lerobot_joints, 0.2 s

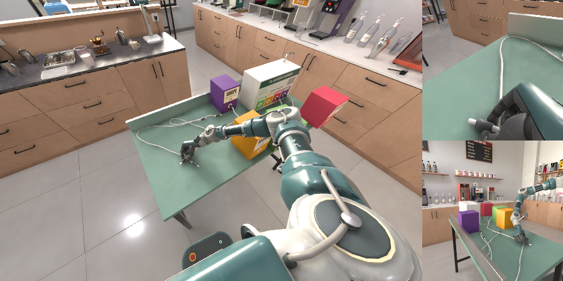R joints 67 40 -109 74 -32 24 147, 534 -57 15, -35 51 -79, 86 51 -5, 5, tips 15 33 125, 16 61 126, 6 44 74, -10 40 66, -22 39 60. Torso joints 832. Base. Camera 122 -34 686, 56 -24 -80, -40 -92 0
{"j1.pos": 67.0, "j2.pos": 39.9, "j3.pos": -108.6, "j4.pos": 74.2, "j5.pos": -32.3, "j6.pos": 24.1, "j7.pos": 147.1, "grip.pos": 5, "thumb_x.pos": 15.2, "thumb_y.pos": 32.5, "thumb_z.pos": 124.6, "index_x.pos": 15.5, "index_y.pos": 60.8, "index_z.pos": 125.7, "middle_x.pos": 6.3, "middle_y.pos": 43.6, "middle_z.pos": 74.4, "ring_x.pos": -9.8, "ring_y.pos": 40.3, "ring_z.pos": 66.3, "little_x.pos": -21.6, "little_y.pos": 39.2, "little_z.pos": 59.9, "t1.pos": 832.0, "forward.pos": 0.0, "left.pos": 0.0, "turn_left.pos": 0.0}

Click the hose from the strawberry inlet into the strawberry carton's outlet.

{"j1.pos": 66.9, "j2.pos": 39.9, "j3.pos": -108.9, "j4.pos": 74.3, "j5.pos": -32.4, "j6.pos": 24.0, "j7.pos": 147.3, "grip.pos": 1, "thumb_x.pos": 15.2, "thumb_y.pos": 33.5, "thumb_z.pos": 124.6, "index_x.pos": 15.5, "index_y.pos": 58.8, "index_z.pos": 125.7, "middle_x.pos": 6.3, "middle_y.pos": 43.6, "middle_z.pos": 74.5, "ring_x.pos": -9.8, "ring_y.pos": 40.3, "ring_z.pos": 66.4, "little_x.pos": -21.4, "little_y.pos": 39.2, "little_z.pos": 60.0, "t1.pos": 831.8, "forward.pos": 0.0, "left.pos": 0.1, "turn_left.pos": 0.0}
